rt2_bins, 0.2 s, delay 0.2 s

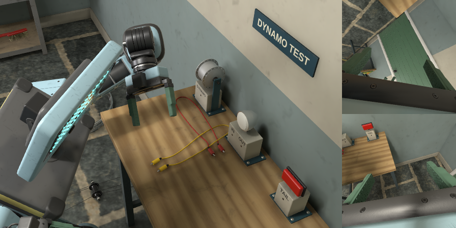R 352 -327 368, 79 24 -56, 37 -92 12, 110. L 430 84 355, 26 -73 -64, 83 -17 53, 110. Base. Camera 551 -675 1067, -7 73 -67, 99 10 0

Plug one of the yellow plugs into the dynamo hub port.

0 128 128 128 128 128 128 0 136 138 109 123 90 90 105 128 128 128
